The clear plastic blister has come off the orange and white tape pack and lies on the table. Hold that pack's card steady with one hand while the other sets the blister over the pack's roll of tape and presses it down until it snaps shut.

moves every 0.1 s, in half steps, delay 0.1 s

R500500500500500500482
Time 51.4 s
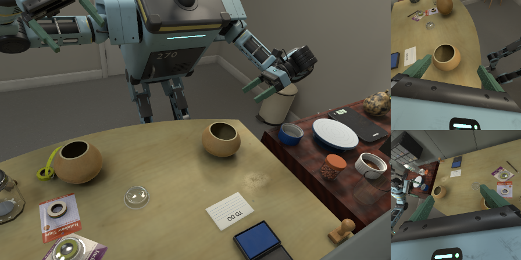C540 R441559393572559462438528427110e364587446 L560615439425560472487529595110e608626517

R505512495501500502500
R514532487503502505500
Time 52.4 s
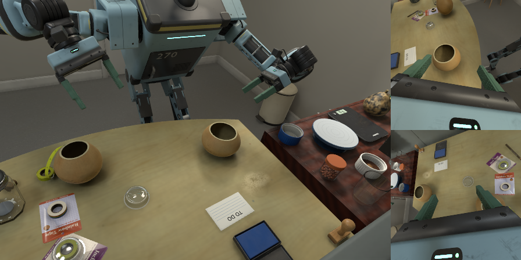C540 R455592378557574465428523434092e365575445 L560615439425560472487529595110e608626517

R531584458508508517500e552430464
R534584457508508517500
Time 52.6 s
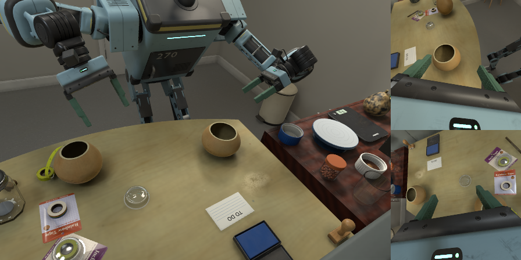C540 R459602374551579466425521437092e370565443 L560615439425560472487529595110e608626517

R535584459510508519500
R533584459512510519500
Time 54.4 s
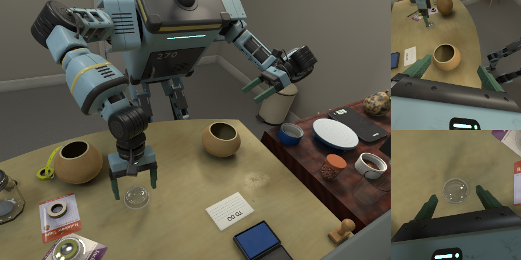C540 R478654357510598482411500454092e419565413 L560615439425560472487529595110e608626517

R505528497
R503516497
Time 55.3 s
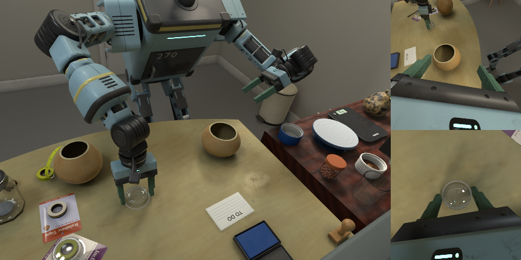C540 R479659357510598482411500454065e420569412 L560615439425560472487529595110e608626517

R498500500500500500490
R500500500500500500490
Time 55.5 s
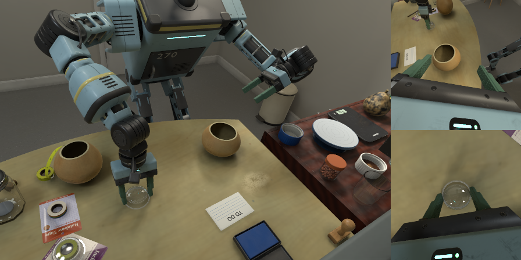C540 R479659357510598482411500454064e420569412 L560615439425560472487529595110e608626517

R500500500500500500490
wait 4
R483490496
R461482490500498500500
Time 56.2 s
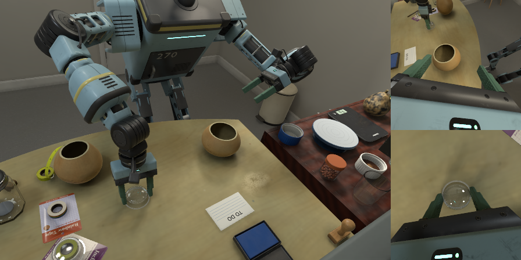C540 R479659357510598482411500454064e420569412 L560615439425560472487529595110e608626517

R436478482500496500500
R420478476500494500500
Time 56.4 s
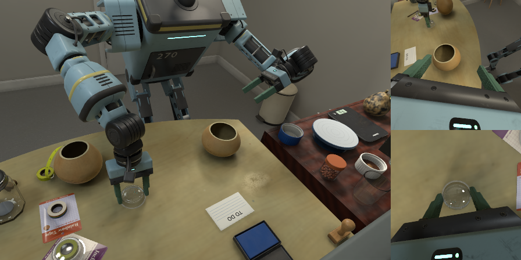C540 R475657356510598481411500454064e417569413 L560615439425560472487529595110e608626517

R412482472502494500500
R408490471502496500500
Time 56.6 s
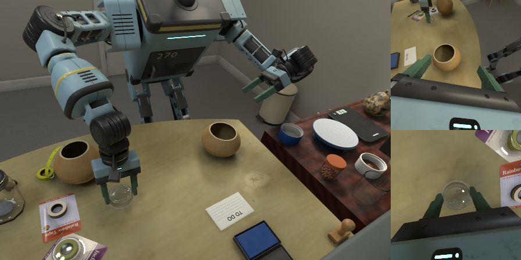C540 R466654353511598481412500452064e411569414 L560615439425560472487529595110e608626517

R406496470500496500500e451522513
R406498470500496500500
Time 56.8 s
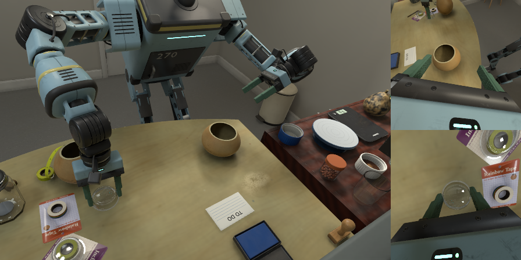C540 R456653349511598482413501450064e405570416 L560615439425560472487529595110e608626517

R410500471500496502500
R416502475500496502500
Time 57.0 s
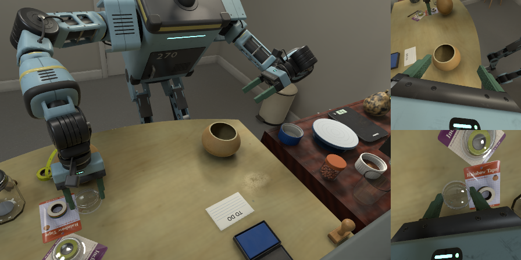C540 R445652345511598483414501449064e400572417 L560615439425560472487529595110e608626517

R431502480500496500500
R450500487
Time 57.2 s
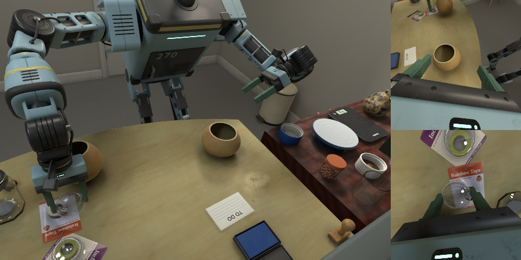C540 R436653342511598482415500447064e397574418 L560615439425560472487529595110e608626517

R475500494500498500500
hold
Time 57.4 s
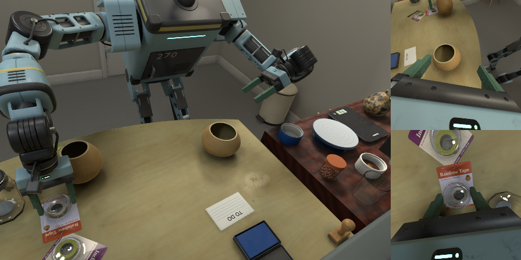C540 R430653341511598483416500446064e395575419 L560615439425560472487529595110e608626517

hold
hold
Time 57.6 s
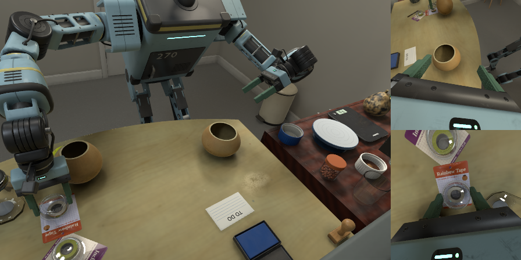C540 R429653340511598483416500446064e395575419 L560615439425560472487529595110e608626517

R500512498
R499522496
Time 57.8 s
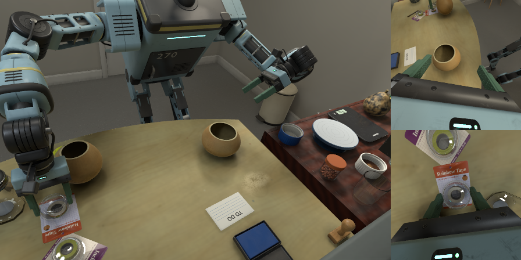C540 R429653340511598483416500446064e395575419 L560615439425560472487529595110e608626517

R499526496
R499522498
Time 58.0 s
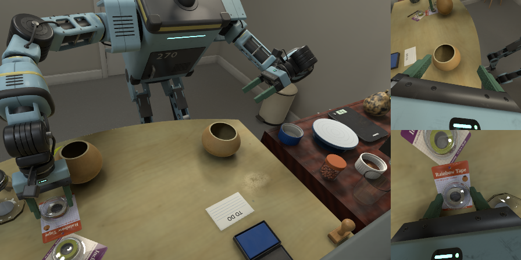C540 R429656340511598483416500446064e396577418 L560615439425560472487529595110e608626517

R500514500
R506504501
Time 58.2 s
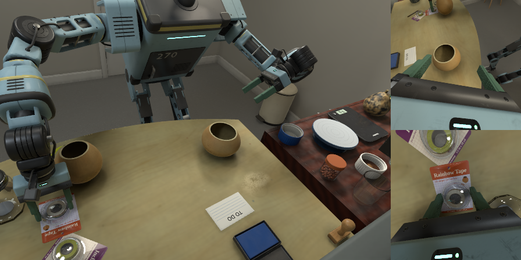C540 R429658340511598483416500446064e397578418 L560615439425560472487529595110e608626517

R523502508
R544502515
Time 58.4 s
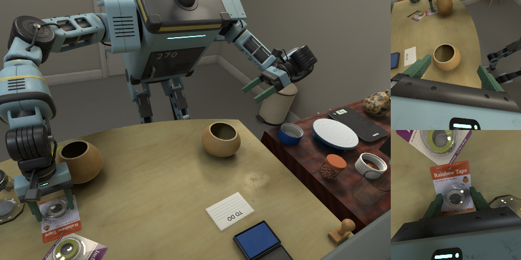C540 R430658340511598482416500446064e397578418 L560615439425560472487529595110e608626517

R561502520e514490495
R572502518500502500500e521494491
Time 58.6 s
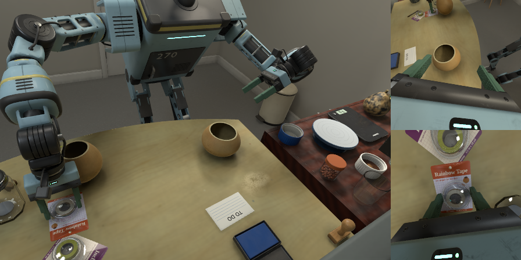C540 R435658342511598482416500446064e398576417 L560615439425560472487529595110e608626517

R576502511
R579500507
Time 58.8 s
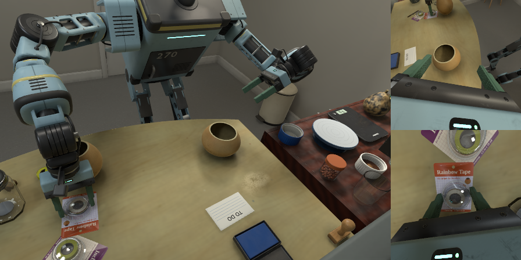C540 R443658344511598482415500447064e400576417 L560615439425560472487529595110e608626517

R579500507500500500500
R576500509
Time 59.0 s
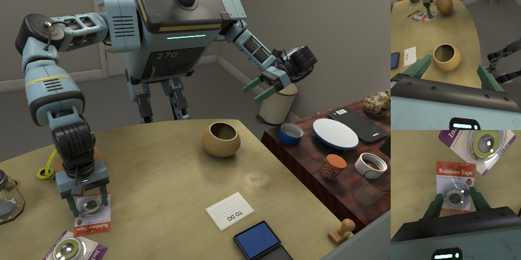C540 R452658345511598482415500447064e405575415 L560615439425560472487529595110e608626517

R572500516500502500500
R570500526 L496500499500500500460
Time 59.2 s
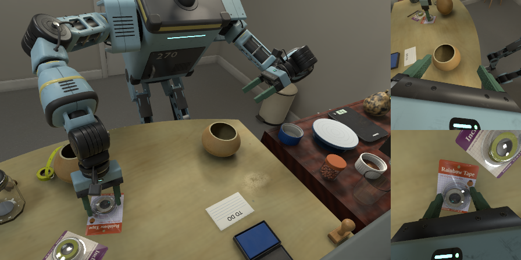C540 R461658347511598483415500447064e410573413 L560615439425560472487529595110e608626517

R564500539 L479504493498498500460
R558500548e515486500 L458510485497496497460
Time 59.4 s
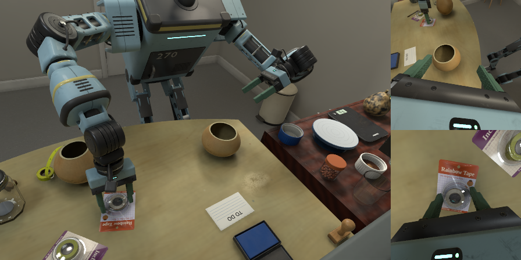C540 R468658350511598482415500448064e414572412 L559615439425560472487529595101e608626517

R550500554500502500500 L434518475493492494460
R547500559 L415524468492490492460
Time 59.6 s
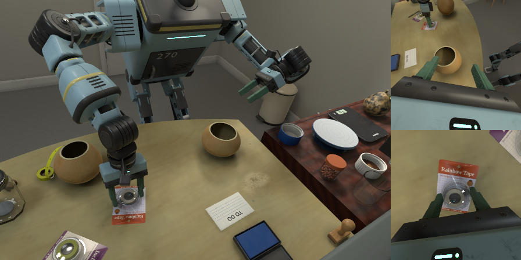C540 R474658356511598482415500448064e416570412 L554617437427561469486531594072e607627515

R545500561 L409526467492490492460
R545500561e504494501 L410528465492490492460
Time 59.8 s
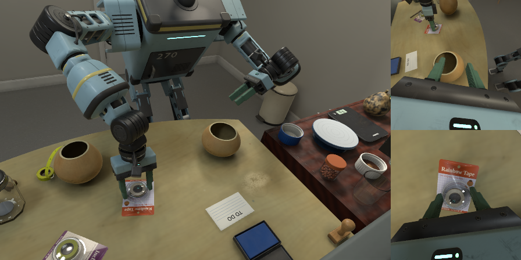C540 R479658363510598482414500448064e417567413 L544620433430562464483534592043e604629512

R544502563500502500500e500506498 L410532463490488491464
R541502560e505506497 L411534461488488491500
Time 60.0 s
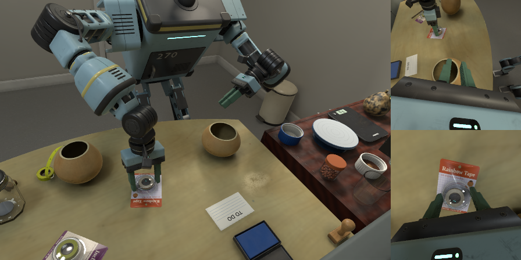C540 R484658370510598482414500449064e418566413 L534623429434563460481538591015e599631508

R536500554e509500498 L413534462488488491500
R530502545e507504498 L416536458488486489500
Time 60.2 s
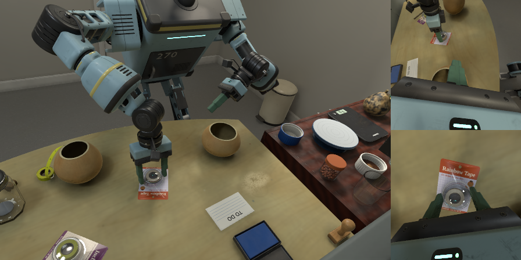C540 R488658377510598482414500449064e419567413 L524627424438563454478542588000e594633505

R516502525e502504499 L419540455486484488500
R504500507e498504500 L421542453486484488500
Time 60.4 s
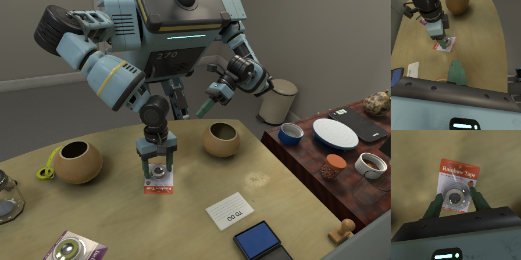C540 R491658381510598482414500449064e420567412 L514631419443564448476547585000e588634500

R500492500e492506500 L426544450485484486500
R500482498e489502501 L432544450485482486500
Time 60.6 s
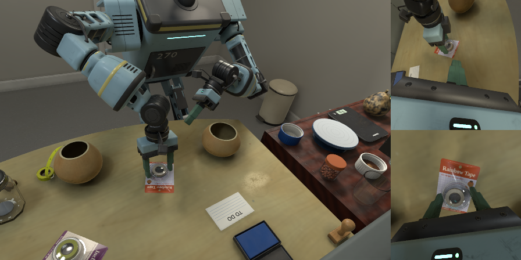C540 R491658382510598482414500449064e420567412 L506635414450563441473553580000e581636497

R500478500 L449536458486484488500
R500480500 L467528469490488491500
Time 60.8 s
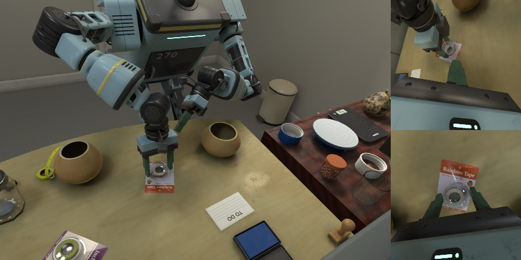C540 R491656381511598482414500449064e418568412 L498640409457562435471559576000e574637493

R500488500 L486516482495494495500
hold
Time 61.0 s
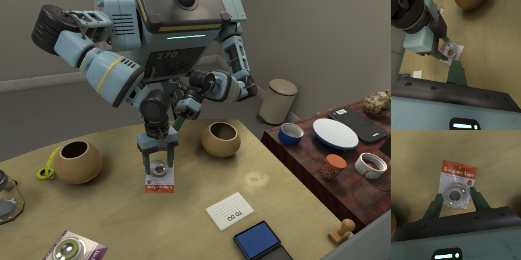C540 R491654382510598482414500449064e418567413 L495642406461562431470562573000e569639492

hold
hold
hold
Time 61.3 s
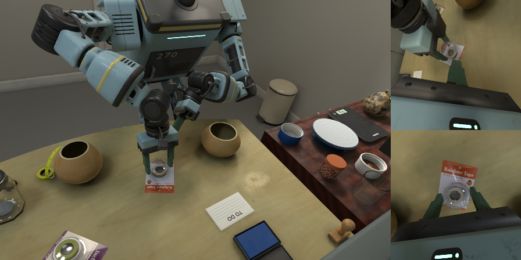C540 R491654382510598482414500449064e418566413 L496643405462562431470562572000e568639492

hold
hold
L502502500
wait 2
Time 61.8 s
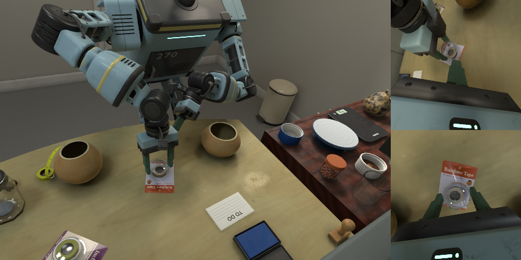C540 R491654382510598482414500449064e418566413 L496643405462562431470562572000e568639492

hold
R498500500500508500500 L501516488499498498500
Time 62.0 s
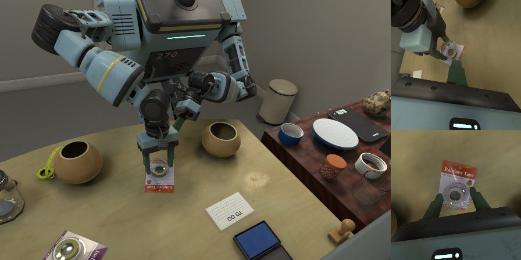C540 R491654382510598482414500449064e418566413 L496643405462562431470562572000e568639492

R498500500500514500500 L503532478498496493500
R500500500498520500500 L503544472496496493500
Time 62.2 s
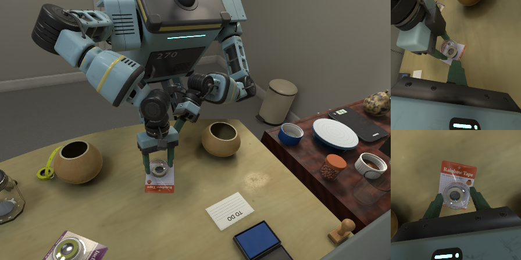C540 R491654381510598482412500453064e418566413 L496646404463562431470563572000e568639492

R500500500498526500500 L504550466494496490500e486506499
R500502500500524500500 L505550464494494490500e484502496
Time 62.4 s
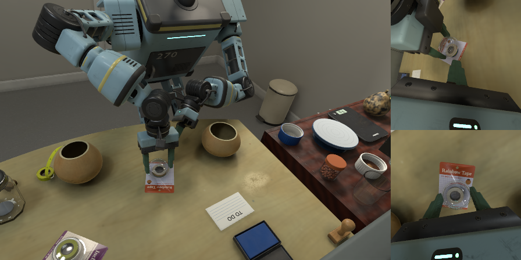C540 R491654381508598481408500460064e419566413 L496651400466562429471565570000e566640492

R498502500500516500500 L502540466496494493500e483500494
R498500500500508500500 L500528469497498495500
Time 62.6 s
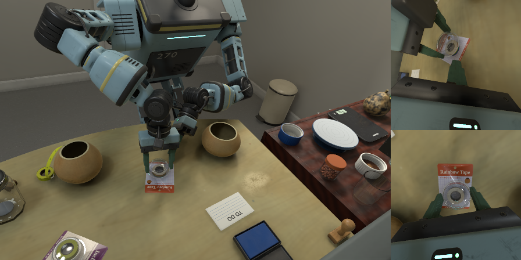C540 R491654381507598480405500468064e420565413 L497656396470562427472567568000e564640492

L501516471
L501512482
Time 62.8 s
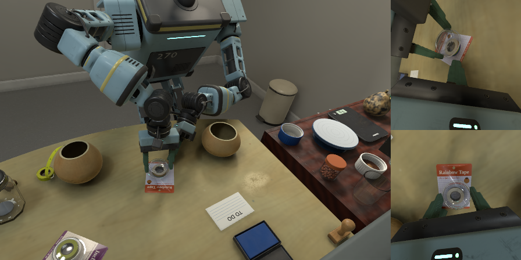C540 R491654381506598480405500470064e420565413 L497659393471562427473568568000e562640491

L500514492
R500502500 L503514497
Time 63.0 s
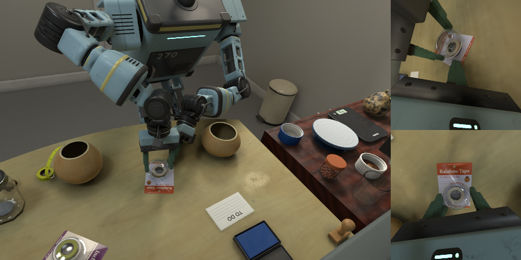C540 R491654382506598480405500470064e420565413 L497659391471561426473569568000e561639490

hold
hold
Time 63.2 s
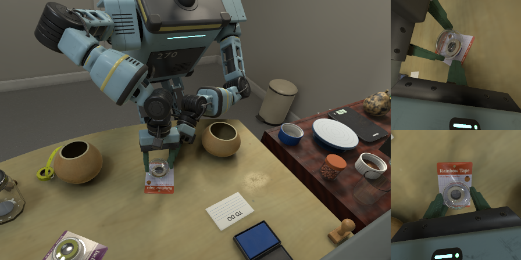C540 R491654382506598480405500470064e420565413 L497659392471561426473569567000e561640490

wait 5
R501502496
hold
